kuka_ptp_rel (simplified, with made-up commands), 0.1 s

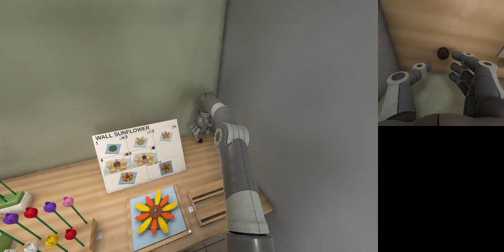R joints 10 65 16 39 -34 84 -133, 847 -40 60, 12 8 -99, -31 95 4, 46, tips 0 -35 176, 30 33 178, 0 33 178, -30 33 178. Torso joints 687. Base. Camera 27 146 751, 80 -10 -60, -13 -99 0

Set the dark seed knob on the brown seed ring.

PTP_REL {A1 0.38, A2 -0.93, A3 0.28, A4 2.94, A5 0.58, A6 -2.39, A7 1.28}
GRIP(46.2)
